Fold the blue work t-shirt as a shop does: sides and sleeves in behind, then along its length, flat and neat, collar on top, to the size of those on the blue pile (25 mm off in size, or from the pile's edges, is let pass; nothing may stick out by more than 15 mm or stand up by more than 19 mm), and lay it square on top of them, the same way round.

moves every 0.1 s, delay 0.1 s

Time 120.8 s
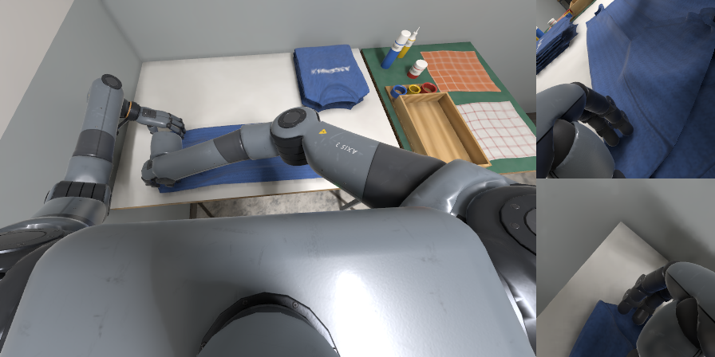C568 R404653307501600500400501493057t517510623i527583625m506583625r484583621e511576301 L399654357505600501401505486057t517490624i527417625m506416625r484416621e396595274 E497569

R501503500t500505500i500498500m500499500r501494500 L500503500t500495500i500502500m500501500r501506500
R502504500t501510500i500495500m500497500 L501503500t500489500i500505500m500503500
R503504500t501518498i499491499m500495499 Lt501481498i499510499m500506499
R503504501t502525496i499486498m500492499r500498500 L502504500t502473495i499515498m500509499r500503500
R503504501t502523496i499487498m500492499r500496500 Lt502478495i499514498m500510499r500505500
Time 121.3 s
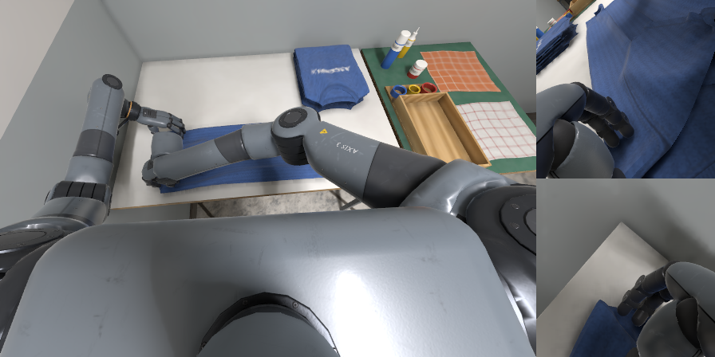C568 R404653307501600500400501493047t517516623i526579625m506581624r485578621e512576301 L400654357505600501401505486045t517482624i526421625m506419624r485422621e396595274 E497569

Rt501513498m500493500r501494500 L501502500t501488497r501506500
R502503501t500502500i500497500m500494500r501492500 L501502500t500501501i500502500m500503500r500503500
R503502500t500498501r501493500 L501502500t499512503i500495501m500499501
Rt500494502i500501501m500498501r500498500 L501502500t498518504i501492502m500497501r500498500
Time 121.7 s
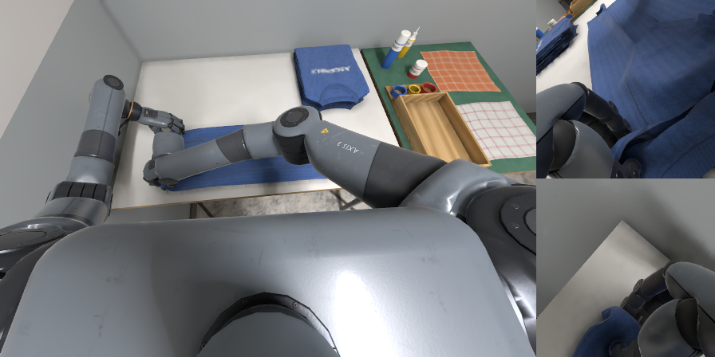C568 R405653307501600500400501493019t518535621i525567623m506573623r485572621e512576302 L401654357505600501401505486015t518463620i525434623m506428623r485427621e397596274 E497569

R503503501t499490502i500503501m500501501r500502500 L502502500i501494501m500499501r500499500
R503503501t499487502i500505501m500502501r500505500 L502502500t499512502i500495501m500499501
R504503501t499490502i500503501m500500501r500502500 L501503500t500505501i500500501m500502501r500502500
Rt500492502i500502501 L501503500t500501500i500501500
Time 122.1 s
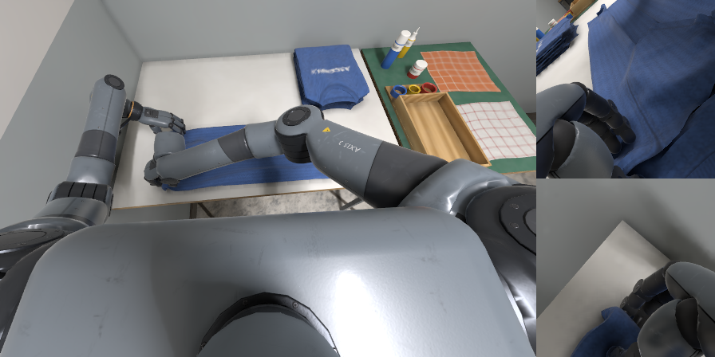C568 R406653308501600500400501493026t517528622i526570624m506572624r485571621e513576302 L401654357505600501401505486034t517478623i526427624m506427624r485426621e397596274 E497569

R503504501t500497501i500499500m500498500r500498500 L501504500t500495500m500501500r500505500
R503504501t500502500i500498500m500499500r501494500 L501504500t501488498i500505499m500502499r500505500
R504504501t501510498i500494498m500498499 L502503500t502480496i499509498m500504498
R504504501t502517496i499491498m500496499 L502503500t503473492i499514497m500507498r500503500
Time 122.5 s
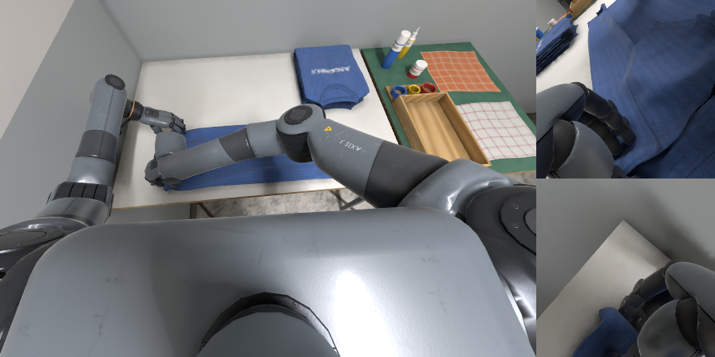C568 R406653308501600500400501493030t517525623i526571625m506571625r485570621e514576303 L402654357505600501401505486030t517475623i526429624m506428624r485430621e397596274 E497569

R504504501t503524493i499487497m500493498 L502503501t502477491i499514496m500508498r500503500
Rt503524492i499487497m500492498r500499500 Lt501485494i499510497m500507499r500504500
R502502500t502519492i499488496m500492498r500497500 L501502500t501490497r500504500
R502502500t501514495i499489497m500493499r500496500 L502502500t501492497i499508498r500503500
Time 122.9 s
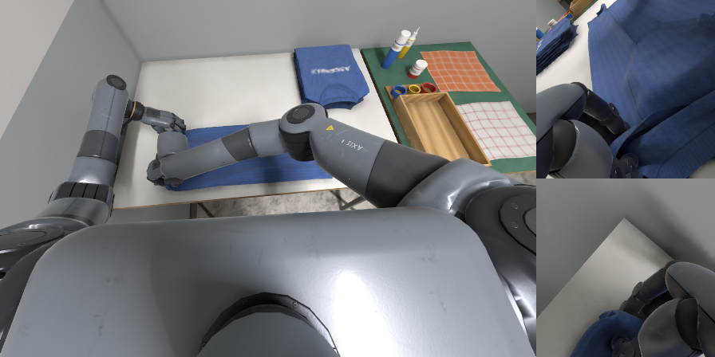C568 R408654308501600500400501493006t518542619i525562623m506566623r486566621e515576303 L402654357505600501401505486004t518457618i525438623m506435623r486434621e397596273 E497569

R503502501t501510496i499490497m500495499r500496500 Lt501493498m500504500r500503500
Rt501507498i499492498r500496500 Lt500496499i500506499m500503500r500503500
Rt500503500i499493499m500497500r500497500 Lt500499500i500504499m500502500
Rt500499501i500496499m500498500 Lt500501501i500502500r500502500
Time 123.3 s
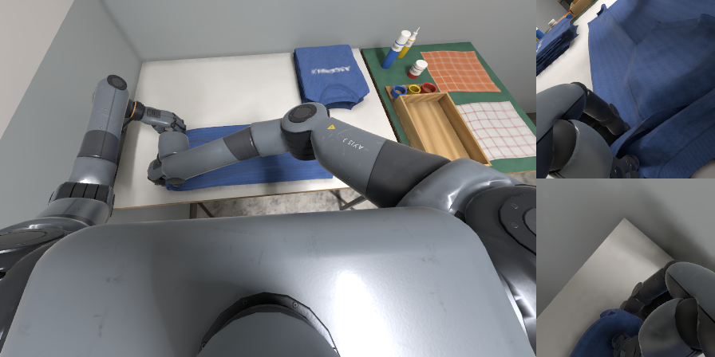C568 R408653308501600500400501493004t518542620i525562624m506564623r486561621e516576304 L403654357505600501401505486004t518458620i525439623m506436623r486438621e397596273 E497569

Rt499497501i500497499r500498500 Lt500503501i500500501m500501500
Rt499497501i500498499m500498500r500498500 Lt500504502m500500501r500501500
Rt499496501i500499500m500499500 Lt500504502i500499501r500501500
Rt499496502i500500501 Lt500503501r500501500
Rt500496502 Lr500502500
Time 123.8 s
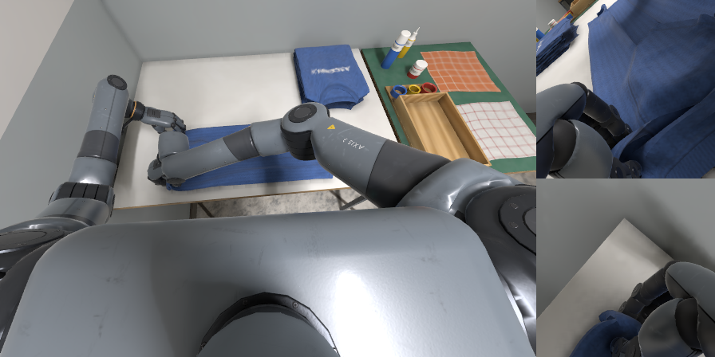C568 R408653308501600500400501493007t517538621i525561624m506563624r486558621e516576304 L403654357505600501401505486009t517464623i525439624m506437624r486441621e397596273 E497569

Rt500496501i500501500
Rt500496501r500499500 Lt500502500
Rt500501500i500498499m500498500 Lt500498500i500501500m500501500
Rt500504499i500496499 Lt500494498i500503499m500502499
Rt501513496i499491498m500495499 L500503500t501484495i499508498m500505499
Rt503523490i499486495m500492497 Lt503475489i499513495m500508497
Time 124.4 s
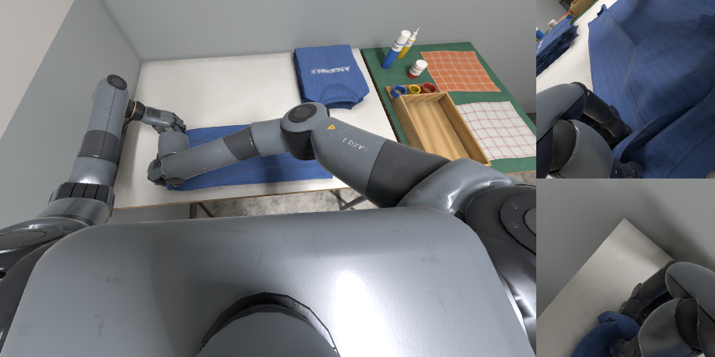C568 R408653308501600500400501493007t517538622i525561624m506562624r486558621e516576304 L403654357505600501401505486008t517463622i525440624m506438624r486442621e397596273 E497569

Rt504527486i499484493m500491496 Lt504473487i499515494m500509497
Rt504527486i499484493m500491496r500499500 Lt504474487i499516494m500509497r500501500
Ri499484493m500491496 Lt504474487
Ri499483493m500490496 Lt505474486i499517493m500509497r500502500
Rt504527486r500499500 Lt505473486r500502500
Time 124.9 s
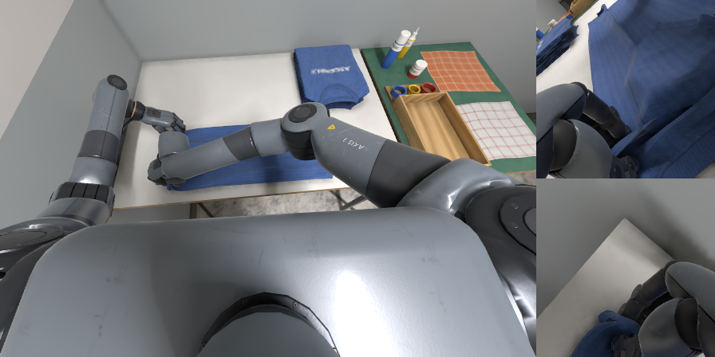C568 R408653308501600500400501493002t517541621i525559623m506561624r487557621e516576304 L403654357505600501401505486001t516458621i525441624m506440624r487444621e397596273 E497569

Li499518492m500510496
hold
Rr500499499 Lt505472486r500501500
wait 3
R501501501 L501502500m500511496
R505495501 L505495500t505472485r500501500
R510487501 L509488500i498519492
R512482501i499482493 L511483501
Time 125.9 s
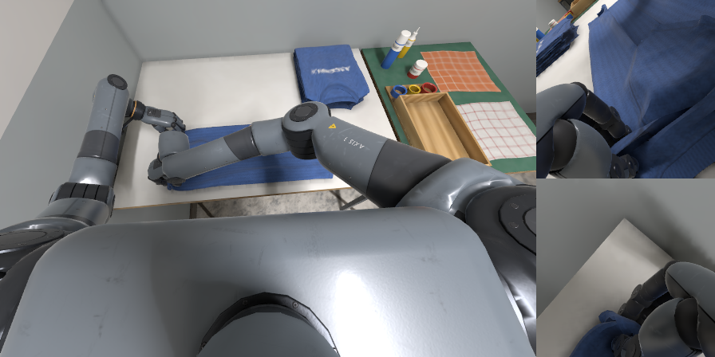C568 R409653308502600500400502493002t517541621i525559624m506561624r487556621e518576305 L404653357505600501401505486000t516457621i525442624m506440624r487445621e397596273 E497569

R512480501m500490496 L513480501
R512481500r500499500 L513480501
R512481501t504528486 L511481500m500511495
R511482501m500489496 L511481501
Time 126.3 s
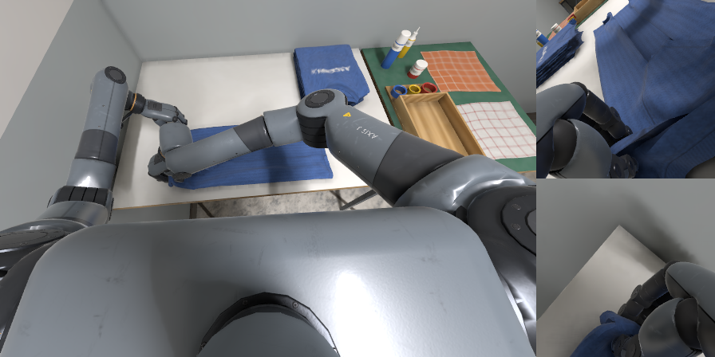C568 R414644308501600500400501493002t517541621i525558624m506560624r487556621e525573310 L409645358505600501401505486000t516457621i525442624m506441625r487446621e397597271 E497569

R510483501i499482492e512490508 L511483501
R507489500i498481492r500499500e507493505 L507489500
R503496500t504529485e503496502
Re500500500
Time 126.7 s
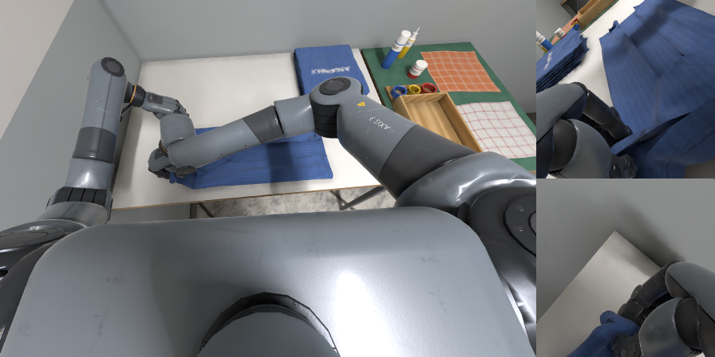C568 R418638308501600500400501493002t517541622i525559624m506560624r487555621e530570313 L413639358505600501401505486000t516457621i525442624m506441625r487446621e396597271 E497569

hold
hold
hold
Rm500489495
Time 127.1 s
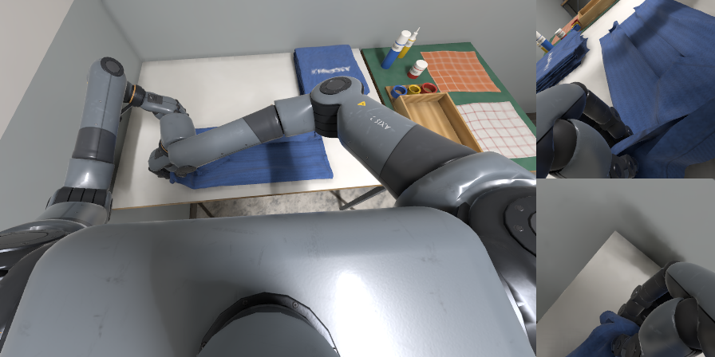C568 R419638308502600500400502493002t517541622i525559624m506560624r487554621e530570313 L413639358505600501401505486000t516457621i525442624m506441625r487446621e397597271 E497569

R503497500 L503497500
R507492500499500500500 L507491501
R511487501 L511487501
R514484502499500500500 L514484501500500501500
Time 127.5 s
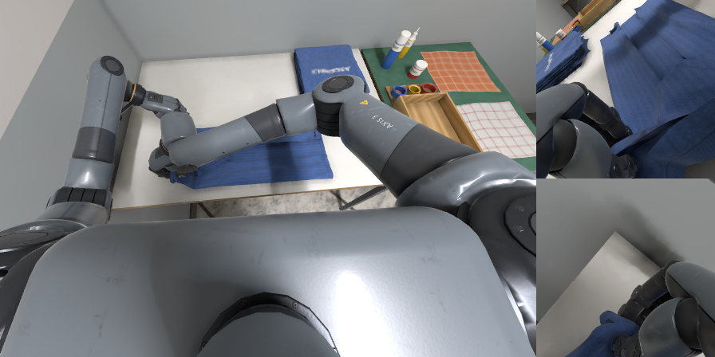C568 R420636308502600500400502493002t517541622i525559624m506560624r487554621e532569314 L415637358505600501401505486000t516457621i525442624m506441625r487446621e397597271 E497569

R516483502498500500500 L516483501
R517483501498500500500 L518482502
R519482501498500500500e520488507 L520482502
R521482502498500500500 L521482502
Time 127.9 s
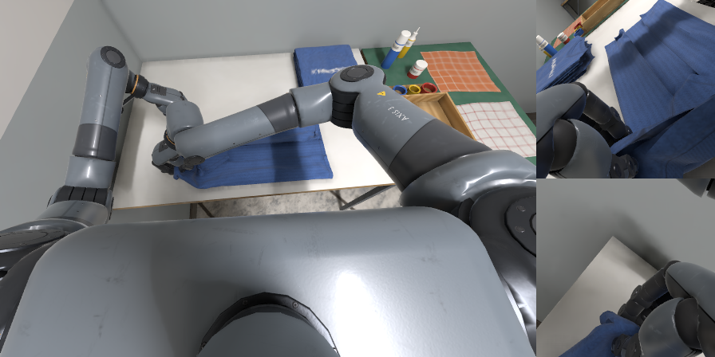C568 R426629309501600498400501493002t517541622i525559624m506560624r487554621e539566316 L421630358504600501401504486000t516457621i525442624m506441625r487446621e397597272 E497569

R523483502497500500500 L523483502
R525484502497500500500 L525484502
R527485503497500500500 L527485502500500501500
R529488503497500499500 L529487502
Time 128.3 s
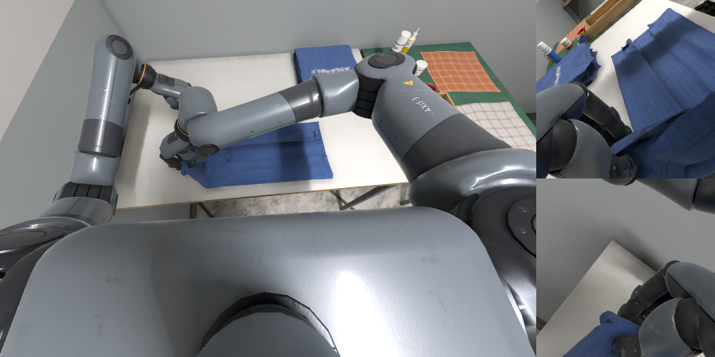C568 R436622310500600494400500493002t517541622i525559624m506560624r487554621e549562318 L431623359504600501401504486000t516457621i525442624m506441625r487446621e399597274 E497569

R530489503497500499500 L531489502501500500500
R532489503497500499500 L532489503502500500500
R534490503497500499500 L534489503502499500500e513504509
R535491503496500500500 L536490503502499501500e515505509
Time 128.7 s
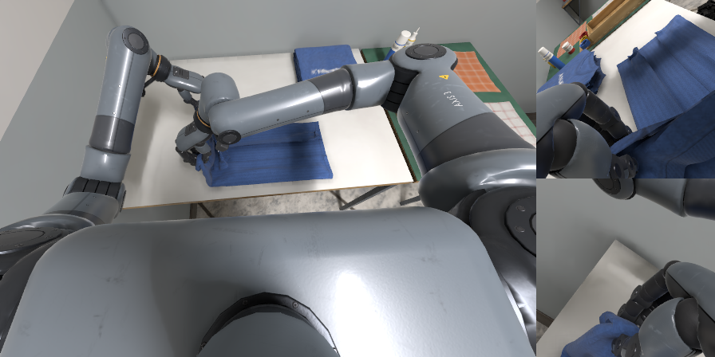C568 R449617311500600491400500493002t517541622i525559624m506560624r487554621e563559318 L444618360503600502401503486000t516457621i525442624m506441625r487446621e402597277 E497569

R536493503496500500500e532488493 L537493502r500501500
R536495504497500499500e532489491 L536494503502500501500
R535497504497500499500e530493489 L535496503502499500500
R533499503e529493488 L534498502502499500500
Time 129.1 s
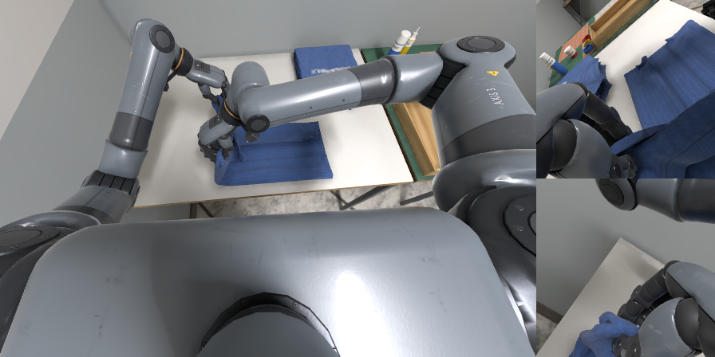C568 R464614312500599486400499493002t517541622i525559624m506560624r487554621e577554314 L459614361501600504401502485000t516457621i525442624m506441625r487446621e408598281 E497569

R532500502498499499500e527494487 L533500502
R532501503e525495486 L532501502502500500500
R531502503499500499500e525495485 L530502502502499501500
R529503502499500499500e523496485 L529503502
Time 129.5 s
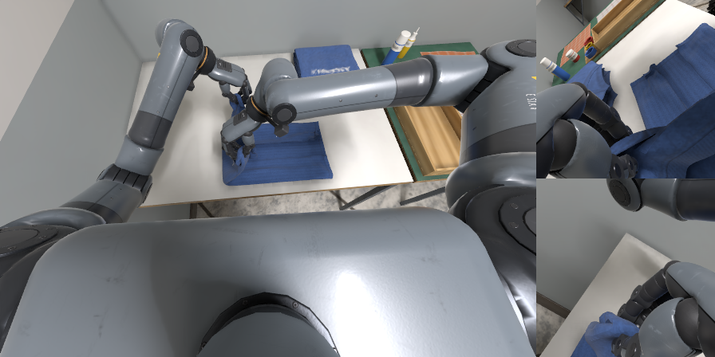C568 R479614313501599484400500493002t517541622i525559624m506560624r487554621e589552308 L474614363501600507401502484000t516457621i525442624m506441625r487447621e415599284 E497569

R527503502498500499500e520494486 L528503502502500500500
R525504502 L526503502502500500500
R523504503 L523504502
R522505502499500500500 L521505502501499500500
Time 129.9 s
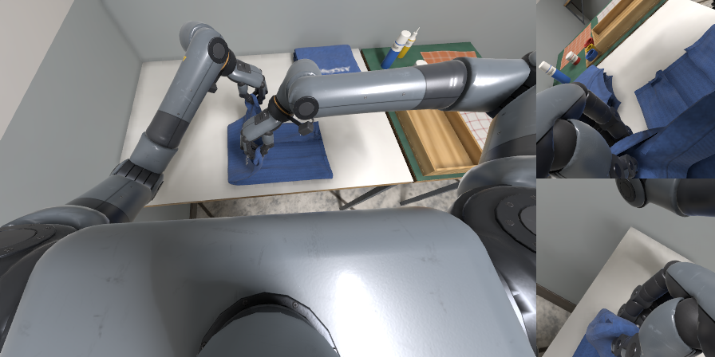C568 R491615314501598482400500493002t517541622i525559624m506560624r487554621e598550302 L486616363500600509401502483000t516457621i525442624m506441625r487447621e420599287 E497569

R520505501 L520504501
R518505501 L518504501501500500500
R512503501499500499500 L513504501
R505501501 L505501501501500500500
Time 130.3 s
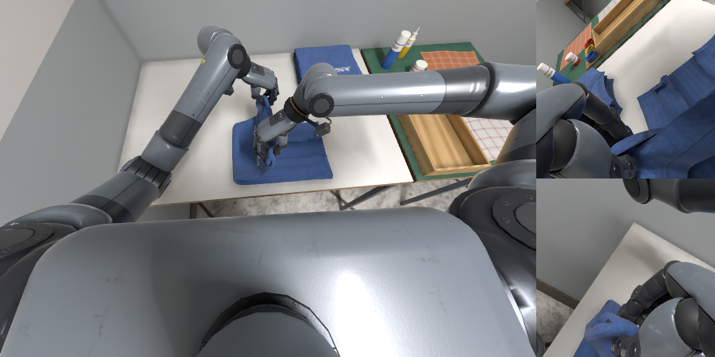C568 R500617315501598482400500493002t517541622i525559624m506560624r487554621e604549296 L494618364500600510402501483000t516457621i525442624m506441625r487447621e425599289 E497569

L500500500
hold
hold
hold
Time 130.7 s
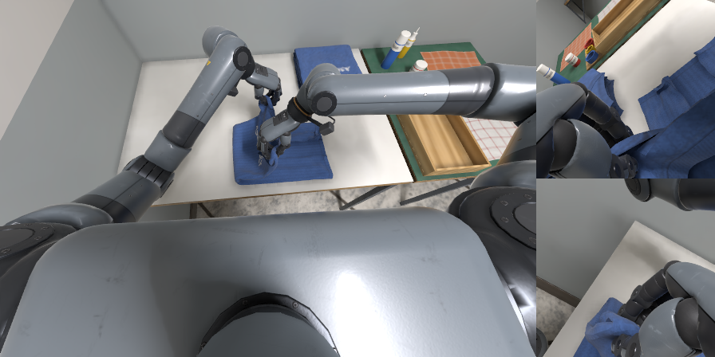C568 R501618315501598481400500493002t517541622i525559624m506560624r487554621e605549296 L496618364500599510402502483000t516457621i525442624m506441625r487447621e426599289 E497569

hold
R501500500 L501500500
R505502500501500500500 L505502500
R511504500 L511504500501500501500
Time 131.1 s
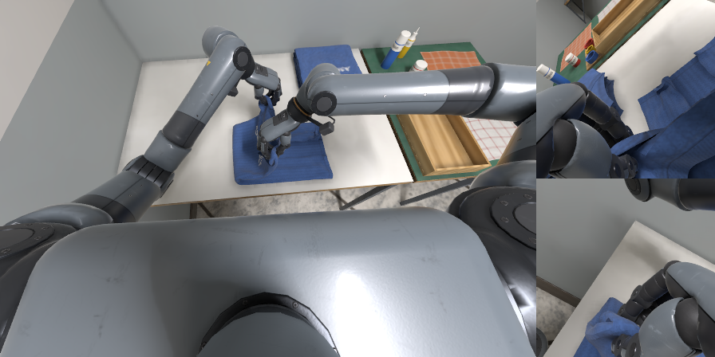C568 R501618315502598481400500493002t517541622i525559624m506560624r487554621e605549296 L496618364500599510402501483000t516457621i525442624m506441625r487447621e426600289 E497569

R516506500501500500500 L516506501
R518507501502500500500 L518507501501500500500
R519509501502500500500 L520508501502500500500
R521511501502500500500 L521510501
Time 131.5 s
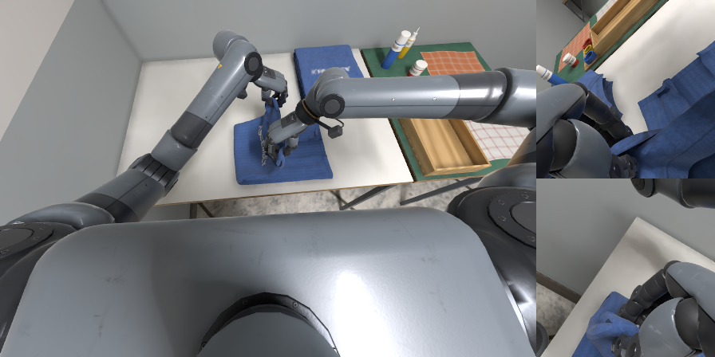C568 R507620315501599483400500493002t517541622i525559624m506560624r487554621e608548291 L502621365499599511402501483000t516457621i525442624m506441625r487447621e429599290 E497569

R522511501502499500500 L522511501502500500500e508498504
R523512501503499500500 L522513501e504495506
R523514501503500500500 L523514501502500500500e506496506
R523515501503500500500 L523514501502500499500e506496506
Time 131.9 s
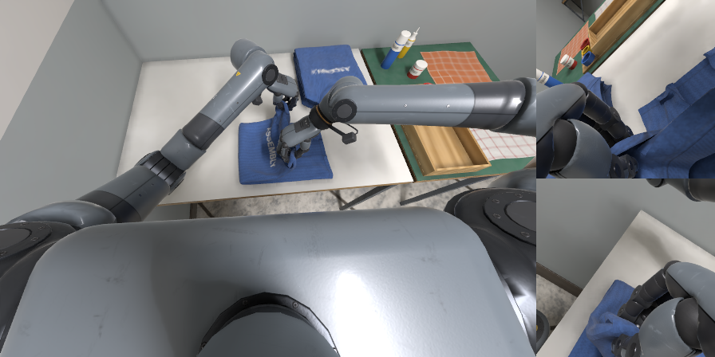C568 R516625316501599487400500493002t517541622i525559624m506560624r487554621e612547285 L511626365498599513402501483000t516457621i525442624m506441625r487447621e433598292 E497569

R523515501503500500500r500499500 L523515501502500499500e505494507
R521515501503500500500 L521515501502500500500e504492508
R519516501503500500500 L519516500502500500500e504492508
R518516502503500500500 L518516501e504491508
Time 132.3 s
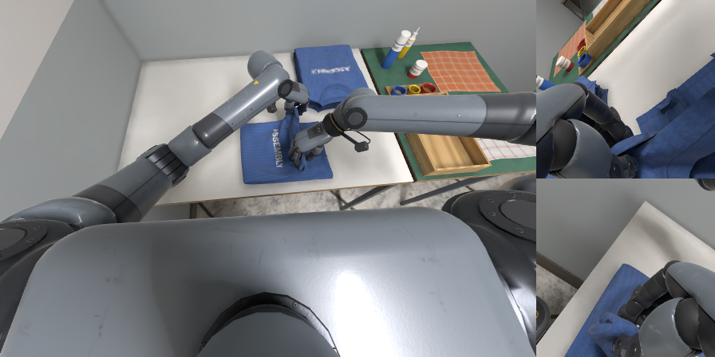C568 R526631316501600491400500493002t517541622i525559624m506560624r487554621e616546279 L521632366498599516402501483000t516457621i525442624m506441625r487447621e435596295 E497569

R517515501502500500500 L516514501502500500500e505492507
R515513501502500500500 L514513500e507496504
R512512500502500500500 L512512500
R510510501502500500500 L510510500501500499500
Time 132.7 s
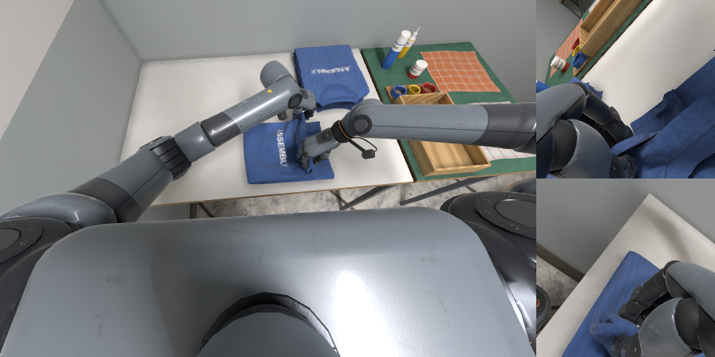C568 R533638317500600495400500493002t517541622i525559624m506560624r487554621e617546276 L528639366498598518402501483000t516457621i525442624m506441625r487447621e438592298 E497569

L505505500
L501502500
R499500499
R500500499
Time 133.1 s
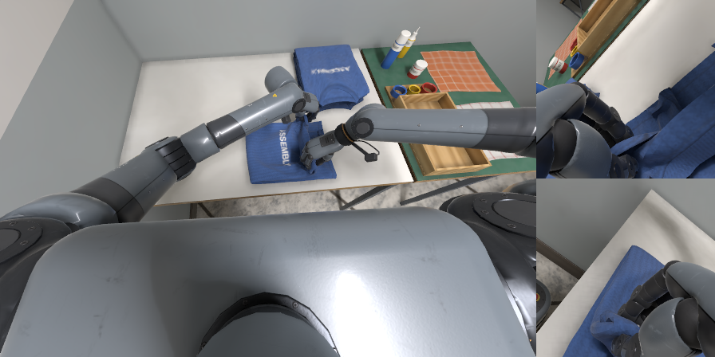C568 R536641317500600496400500493002t517541622i525559624m506560624r487554621e617546275 L531642366499598519402502483000t516457621i525442624m506441625r487447621e440593298 E497569

hold
hold
hold
R501502500501500499500 L502502500
R502505500 L503505499500501499500
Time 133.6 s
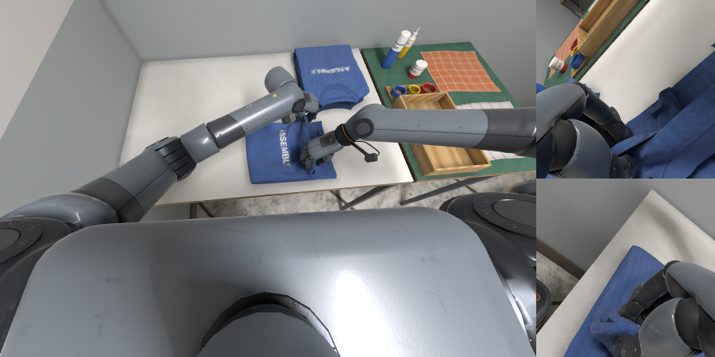C568 R536641317500600496400500493002t517541622i525559624m506560624r487554621e618546275 L531642366499598519402502483000t516457621i525442624m506441625r487447621e440593298 E497569

R504508499501500498500 L505507499501501498500
R505509499501500498500 L506509499501501497500
R505509498502500498500 L506509499501501497500
R505509498502500498500 L505509499500501498500
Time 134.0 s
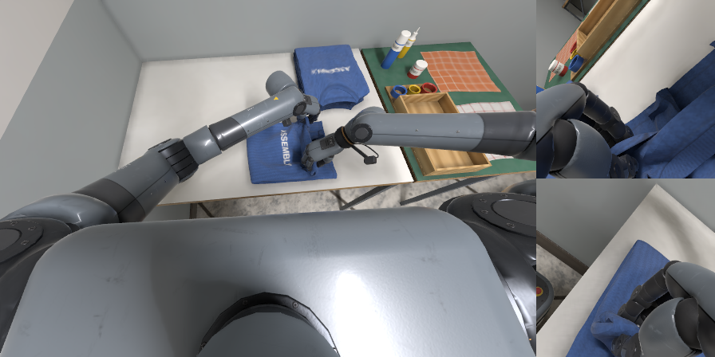C568 R538644317503600498400502493002t517541622i525559624m506560624r487554621e618547275 L533644366502598520401505484000t516457621i525442624m506441625r487447621e442594297 E497569

R504508498 L505508499500501498500
R503506499501500499500 L505507499501501498500
R502503500501500499500
R501501500
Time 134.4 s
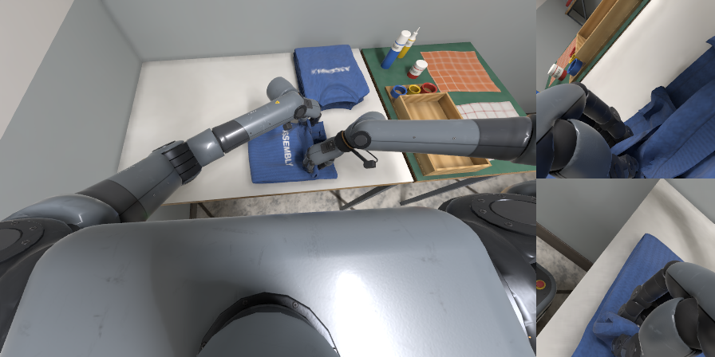C568 R539647317504600500400504493002t517541622i525559624m506560624r487554621e618548274 L535648366505598520401508485000t516457621i525442624m506441625r487446621e443595296 E497569

hold
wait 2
R501500500t503523489i499484494m500491497 Lt505475487i499517493
R501500500500500499500t503520491i499486495m500492497 L501501500500501499500t503488495i499510497m500506498r500497500
R501501500t502514495i499490497m500494498r500501500 L502501500t501503501i500501500m500501500r499494500
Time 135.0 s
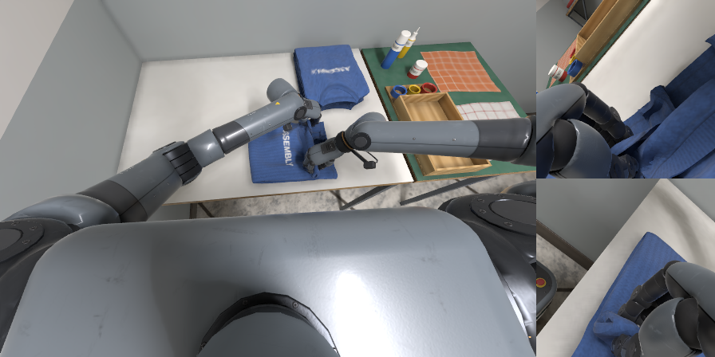C568 R540647317505600500400505493002t517541622i525559624m506560624r487554621e618548274 L535648366505598520401508485000t516457621i525442624m506441625r487446621e443595296 E497569

R501501500500500499500t501502499i500497499m500499499r500505500 L502500500500500499500t501509502i500498500m500499500r499493499
R502501500t500492501i500504500m500503500r499509500 L501500500500500498500t501513502i501494500m500496499r499493500
R502500500500500499500i500502500m500501500r499506500 L501501500t501509501i500496500m500498499r500497500
Rt499488501i501508500m500506500r499508500 L501501501500501499500t500509501i501494501m500495500r500495500
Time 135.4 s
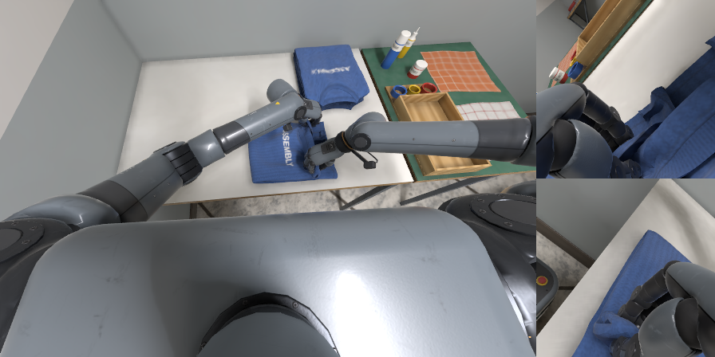C568 R540648317506600500400506493005t517538623i525559624m506560624r486558621e618548274 L536648366507598520401510486009t517465623i525440624m506440625r486440621e443595296 E497569

R501500500500500499500t500494500i500504500m500504500r500503500 L501500501500501499500t500503500i500498500m500498500r500497500
R501501500t500493500i501507500m500507500r499507500 L501500500t500504500i500495500m500494500r499494500
R501501500500500499500t500498500i500502500m500502500r500503500 L502500500500500499500t500501500i500498500m500498500r500498500
R501501500t500495500i501505500m500505500r499506500 Lt500505500i501494500m500494500r499494500
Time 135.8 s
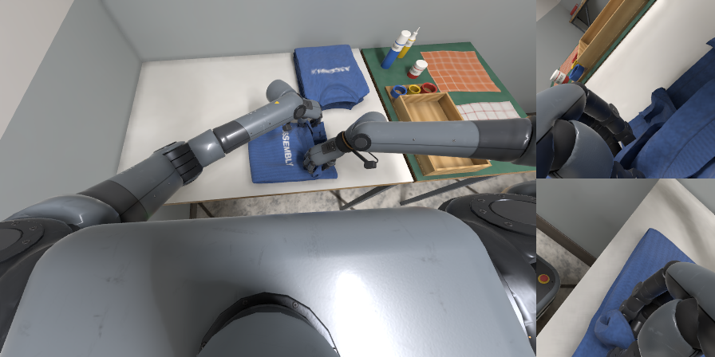C568 R541648317507600500401507493021t517528623i525565624m506565624r486565621e618548274 L537649366509598520402512487020t517472624i525435624m506435624r486435621e444595296 E497569

R502501500500500499500t500497500m500503500r500503500 L501500500501501499500t500502500i500498500m500498500r500498500
Rt500494500i501506500m500506500r499506500 L501501500501501498500t500506500i501494500m500494500r499494500
R501500500500500499500t500498500i500503500m500503500r500503500 L501501500t500502500i500499500m500498500r500498500
R501500500t500494500i501506500m500506500r499506500 L501500500500500499500t500507500i501494500m500494500r499494500
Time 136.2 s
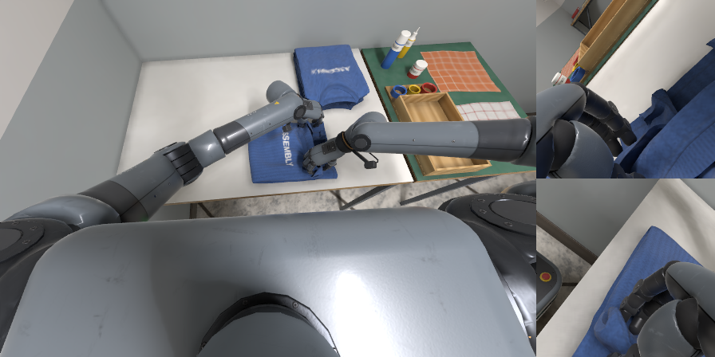C568 R542648317509600500401509493030t517523623i526570624m506570624r485570621e618548274 L537649366511597521402514488029t517475624i526430625m506430624r485430621e444595296 E497569

R501500500500499499500 L502500500500501499500
R501501500
hold
R500500500
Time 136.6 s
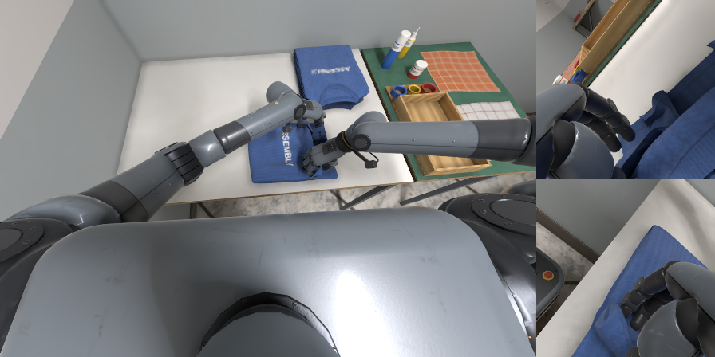C568 R542648317510600500401510492041t517518623i526576624m506576624r485576621e618548274 L538649366512597521402515489040t517481624i526425625m506425624r485424621e444595296 E497569

hold
hold
R504501501 L504502500
R508502501m500500501 L508503500500500499500
R510502501 L510502499
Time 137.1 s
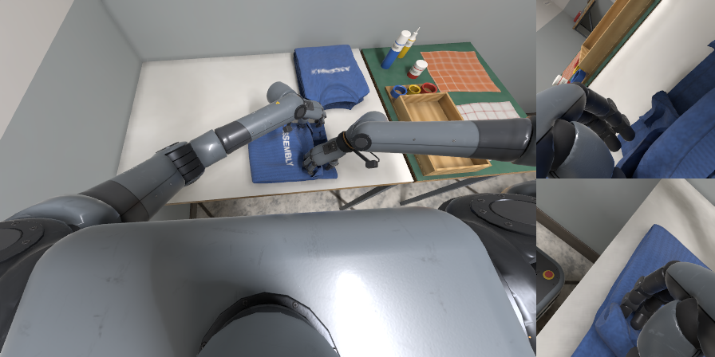C568 R544649317510600500401510493042t517518623i526576624m506576624r485576621e618548274 L539650366513597521402515489041t517482624i526424625m506424624r485424621e445595296 E497569

R510502501 L510502499500500499500
R510501502e501494500 L511501499501500499500
R510501502m500500499 L511500500501499499500
R510500502 L510500500
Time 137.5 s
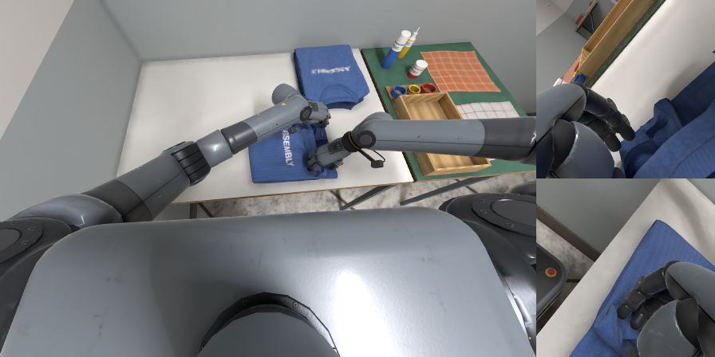C568 R548649318510600501401510492042t517517623i526576624m506576625r485576621e618546273 L544650366514597521402517489042t517483624i526424625m506424624r485424621e449594296 E497569

R510501501 L511500499501499500500
R510501501m500499500 L511501500
R510500501 L511500499
R510500501 L510500500501499500500
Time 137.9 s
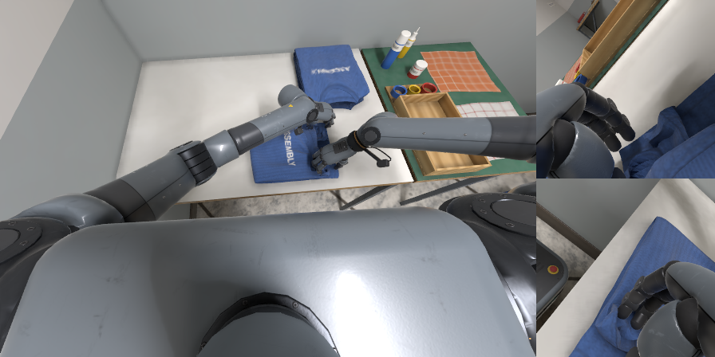C568 R552650318510600500401510492042t517517623i526576624m506576624r485576621e619545272 L548650366514597522402517488042t517483624i526424625m506424624r485424621e453594296 E497569

R510500501 L511500500e506495502
R509500501 L511500500501499499500t500499500e506493504
R510500502i500499501 L510500500e506493503
R510501502 L510501499501499500500e507494503
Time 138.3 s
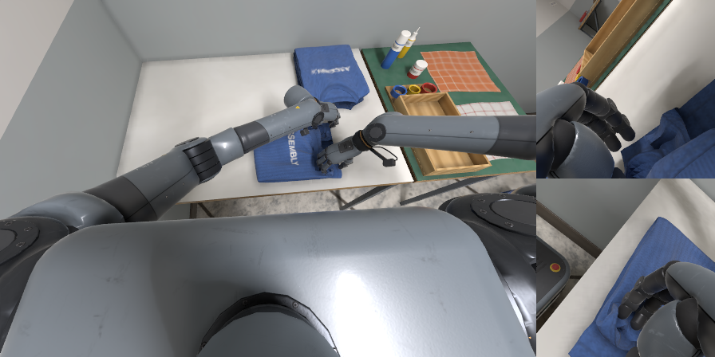C568 R556650318510600500401510493042t517517623i526576624m506576624r485576621e619544270 L553650366514596524402518487042t517483624i526424625m506424624r485424621e456592296 E497569

R510501501 L511501499e508494503
R510500501 L511500500e509494502
R510500501 L511500500501499499500e509494502
R510500501 L511500500e509494501
